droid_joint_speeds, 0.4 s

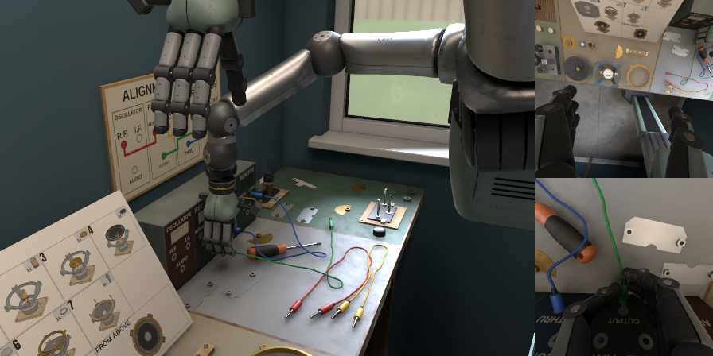R joints 90 16 -117 73 -64 8 56, 594 -121 56, 0 -1 -100, -4 100 0, 7, tips 0 -12 143, 23 7 145, 0 13 147, -23 11 146. L joints -10 142 40 117 -78 54 -122, 402 273 494, 0 0 -100, 0 -100 0, 126, tips 0 76 145, 23 -74 147, 0 -74 147, -23 -74 147. Torso joints 840. Base. Camera 139 767 622, 34 -87 -37, -93 -36 0

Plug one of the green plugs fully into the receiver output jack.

[0.00, -0.01, 0.00, -0.03, 0.02, -0.03, -0.02, 1.00, 0.000, 0.000, 0.000, 0.000, 0.000, 0.000, 0.000, 0.000, 0.000, 0.000, 0.000, 0.000, 0.00, 0.00, 0.00, 0.00, 0.00, 0.00, 0.00, 0.00, 0.000, 0.000, 0.000, 0.000, 0.000, 0.000, 0.000, 0.000, 0.000, 0.000, 0.000, 0.000, 0.000, 0.000, 0.000, 0.000]
